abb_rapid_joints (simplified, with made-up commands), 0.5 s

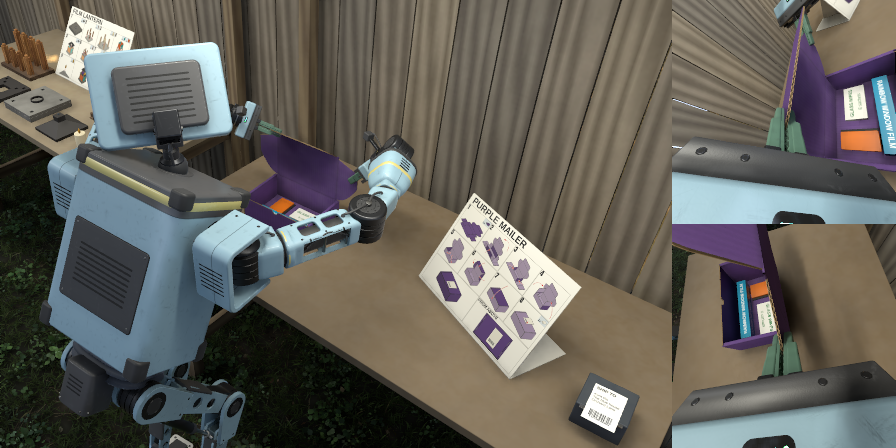R joints 118 32 -84 53 125 -80 -70, 664 -181 190, -1 67 -74, 100 -2 -3, 2. L joints 114 46 -79 100 93 -32 -66, 633 88 272, 51 -76 -39, -61 0 -79, 2. Torso joints 377. Base. Camera -751 -1020 1324, 66 42 -62, 56 -83 4
T_ROB_R: MoveAbsJ [118.1,31.6,-83.6,52.6,125.4,-79.7,-69.7], v10, fine, tool0;
T_ROB_R: g_MoveTo 2.3;
T_ROB_L: MoveAbsJ [114.2,46.2,-78.7,99.8,93.5,-31.5,-65.9], v10, fine, tool0;
T_ROB_L: g_MoveTo 2.3;
Set_torso [376.6];
Set_base [0.0,0.0,0.0];

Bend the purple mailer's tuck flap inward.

T_ROB_R: MoveAbsJ [117.7,31.4,-83.7,52.2,125.5,-79.7,-69.7], v10, fine, tool0;
T_ROB_R: g_MoveTo 0.0;
T_ROB_L: MoveAbsJ [86.9,46.9,-64.4,106.0,44.7,-4.8,-68.3], v300, fine, tool0;
T_ROB_L: g_MoveTo 0.5;
Set_torso [378.0];
Set_base [0.0,-0.1,0.0];
